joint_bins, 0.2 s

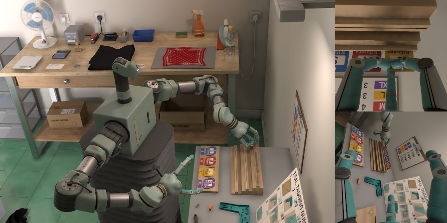R joints -25 100 11 124 -6 39 132, 403 -220 278, 31 93 -20, 89 -21 40, 142, tips 0 -82 147, 71 41 147, -71 41 147. L joints 68 55 -81 121 60 -99 55, 566 308 88, 68 20 -71, -58 73 -35, 4, tips 0 9 133, 8 -5 133, -10 -6 147. Torso joints 353. Base. Camera 875 -1336 1383, -36 75 -55, 92 38 -8

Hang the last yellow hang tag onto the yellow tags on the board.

128 128 128 128 128 128 128 255 128 128 128 128 128 128 128 128 128 128 128 128 128 128 128 128 4 128 128 128 128 128 128 131 130 126 128 128 128 128
